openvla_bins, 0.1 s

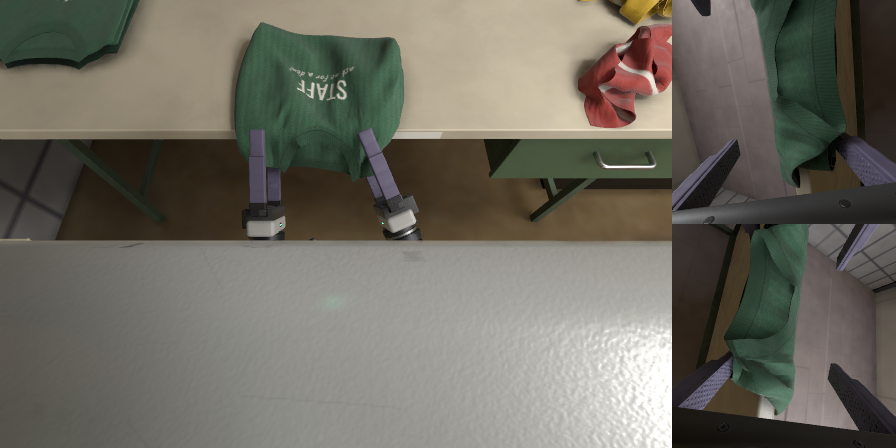R 50 -149 604, -40 -91 -10, 1 10 -99, 125. L -129 -149 601, 0 -99 -10, 0 -10 99, 125. Base. Head 0 66. Camera 1301, 0 -41 -91

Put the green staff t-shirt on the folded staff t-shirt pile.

128 130 128 128 128 128 243 128 130 128 128 129 130 242 128 128 128 128 128
